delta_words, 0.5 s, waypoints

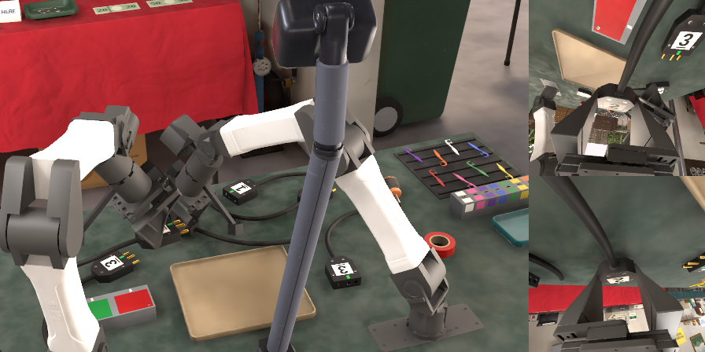R -158 943 1293, -45 85 29, -53 1 -85, 55. L -205 831 1104, 46 85 24, -51 3 86, 55. Camera 1767, 0 54 84, 100 0 0

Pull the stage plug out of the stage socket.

R left 8 down 7 away 5 tipaway 1 tipleft 2 open 20 L right 19 down 4 near 6 ccw 3 tipleft 1 close 10
